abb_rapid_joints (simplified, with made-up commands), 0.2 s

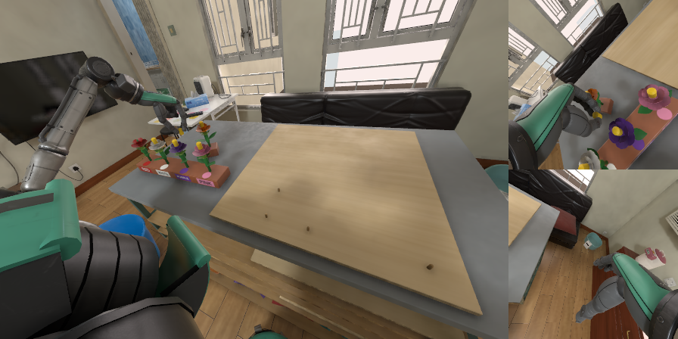R joints 123 73 -66 108 87 -98 34, 482 -323 1134, 0 0 -100, 100 0 0, 96, tips 15 -12 123, 21 106 124, 4 106 125, -13 107 122, -28 104 102. L joints 128 116 -82 95 95 -84 -18, 340 629 1010, 5 -1 -100, -100 -5 -5, 8, tips 16 -34 124, 24 -57 126, 6 -57 125, -10 -42 59, -22 -40 54. Torso joints 163. Base. Head 45 30. Camera 165 64 1215, 48 61 -62, 69 -71 -16
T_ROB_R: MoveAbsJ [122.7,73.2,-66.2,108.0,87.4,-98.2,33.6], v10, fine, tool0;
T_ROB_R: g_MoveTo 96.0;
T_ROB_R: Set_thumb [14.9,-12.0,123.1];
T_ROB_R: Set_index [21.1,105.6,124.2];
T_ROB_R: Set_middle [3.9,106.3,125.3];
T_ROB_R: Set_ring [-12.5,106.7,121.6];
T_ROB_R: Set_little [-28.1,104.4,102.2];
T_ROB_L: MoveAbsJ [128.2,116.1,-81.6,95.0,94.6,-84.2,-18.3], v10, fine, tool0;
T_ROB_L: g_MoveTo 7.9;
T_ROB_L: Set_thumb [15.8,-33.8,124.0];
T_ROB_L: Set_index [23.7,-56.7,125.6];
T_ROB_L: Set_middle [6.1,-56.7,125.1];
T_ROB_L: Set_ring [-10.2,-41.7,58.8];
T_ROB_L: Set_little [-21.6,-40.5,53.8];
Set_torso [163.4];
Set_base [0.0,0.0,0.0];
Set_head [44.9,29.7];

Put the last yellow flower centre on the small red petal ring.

T_ROB_R: MoveAbsJ [122.8,73.2,-66.1,108.0,87.4,-98.3,33.6], v10, fine, tool0;
T_ROB_L: MoveAbsJ [128.2,115.1,-78.3,85.1,94.1,-88.0,-26.5], v300, fine, tool0;
T_ROB_L: g_MoveTo 0.0;
T_ROB_L: Set_thumb [16.0,-39.2,122.1];
T_ROB_L: Set_index [22.9,-52.7,124.4];
T_ROB_L: Set_middle [6.0,-54.4,123.8];
T_ROB_L: Set_ring [-10.4,-41.9,58.4];
T_ROB_L: Set_little [-21.1,-40.4,53.8];
